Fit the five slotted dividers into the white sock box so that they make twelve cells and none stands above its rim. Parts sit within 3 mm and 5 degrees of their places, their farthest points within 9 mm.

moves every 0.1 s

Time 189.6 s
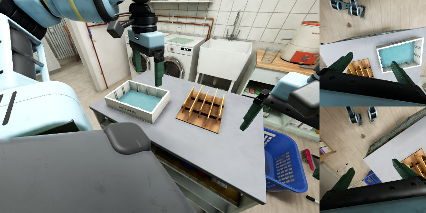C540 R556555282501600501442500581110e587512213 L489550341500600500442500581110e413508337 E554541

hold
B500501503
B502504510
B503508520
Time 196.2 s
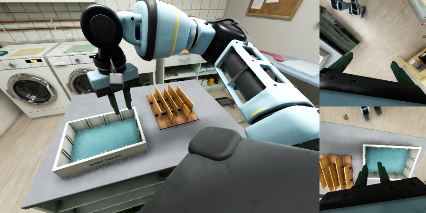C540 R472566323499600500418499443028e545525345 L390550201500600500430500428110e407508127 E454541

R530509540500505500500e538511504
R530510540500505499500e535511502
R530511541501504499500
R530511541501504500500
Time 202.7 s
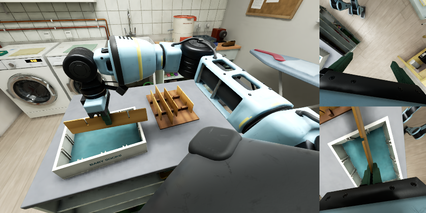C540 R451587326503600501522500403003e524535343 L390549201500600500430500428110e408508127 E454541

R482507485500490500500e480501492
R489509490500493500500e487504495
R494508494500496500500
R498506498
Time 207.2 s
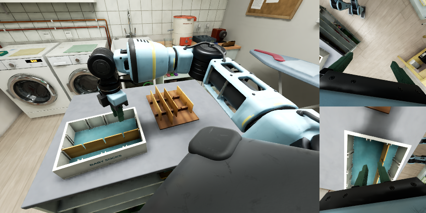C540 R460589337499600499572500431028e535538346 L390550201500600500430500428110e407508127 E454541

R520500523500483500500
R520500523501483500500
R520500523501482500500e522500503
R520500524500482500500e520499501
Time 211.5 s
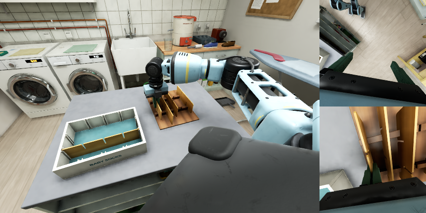C540 R495608376500600500595500531003e566548347 L390550201500600500430500428110e407508127 E454541

R500472500e501489500
R494465495e498485500
R485461488501499500500e490483501
R475465480
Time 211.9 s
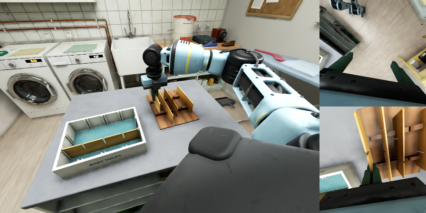C540 R492594373499600501595500531003e564542347 L390549201500600500430500428110e407508127 E454541

R468475473
R464484469
R462490467501500500500
R461494467
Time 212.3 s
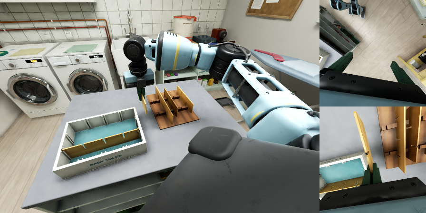C540 R477586361500600502595500531003e552539348 L390550201500600500430500428110e407508127 E454541

R461497467501499501500e465495498
R460499466501499501500e465494496
R460500466e460494493
R460499466
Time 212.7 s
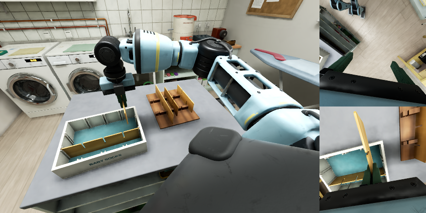C540 R460584346499600503595499532003e536536346 L390549201500600500430500428110e408508127 E454541

R460500467501499501500
R461503467
R461501467501500501500
R463503468501500501500e461496482
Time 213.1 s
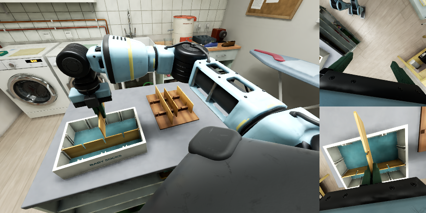C540 R442585332499600505594500533003e518537341 L390550201500600500430500428110e407508127 E454541

R465504471501499501500
R470505475
R476508479
R484509486501500500500
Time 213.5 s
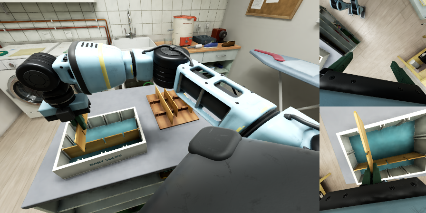C540 R429588321498600506594500534003e505537333 L390550201500600500430500428110e408508127 E454541

R491509492
R496506497
R499503499
hold
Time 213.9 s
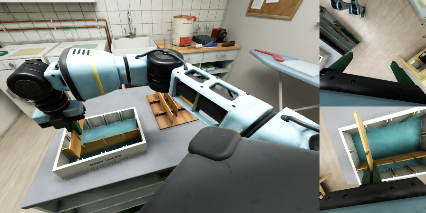C540 R426590319498600506594500534003e502538331 L390550201500600500430500428110e408508127 E454541

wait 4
R501500501
hold
hold
hold
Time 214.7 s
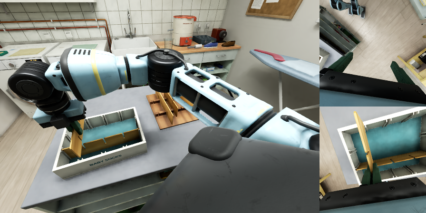C540 R427591319498600506594500534003e502539332 L390550201500600500430500428110e407508127 E454541

R498503500500500501500
R497506500
R499508499
R500508499
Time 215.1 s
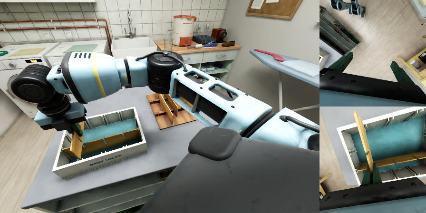C540 R426593319497600506594500534003e502540331 L390550201500600500430500428110e408508127 E454541

R500508499
R501507498
R501507498499500500500
R500509499498500499500
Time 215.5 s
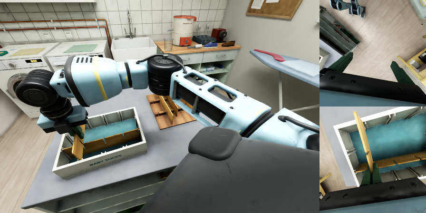C540 R426596318497600505594501534003e502542332 L390550201500600500430500428110e407508127 E454541

R500512501497500499500
R499514502496500499500
R499513502497500499500
R500511501498500499500
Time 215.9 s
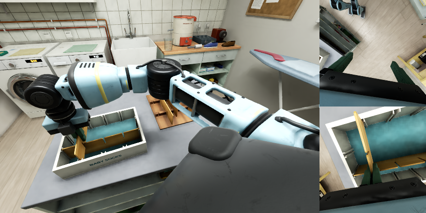C540 R426601319499600501594501534003e502545332 L390550201500600500430500428110e407508127 E454541

R500506500
R500503500
hold
hold
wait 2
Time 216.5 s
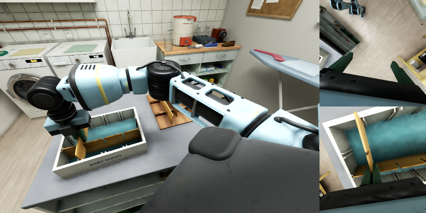C540 R426602319499600500594501534003e502546332 L390550201500600500430500428110e407508127 E454541

R500502501500500499500
R500504501e499498499
R500506501
R500506500
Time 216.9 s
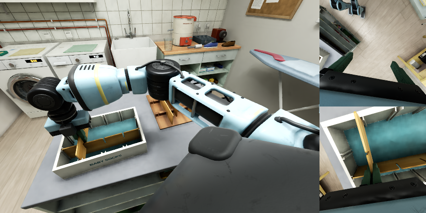C540 R426603319500600500594500534003e501545331 L390549201500600500430500428110e407508127 E454541

R500507500
R500508500
R500507501
R500507501
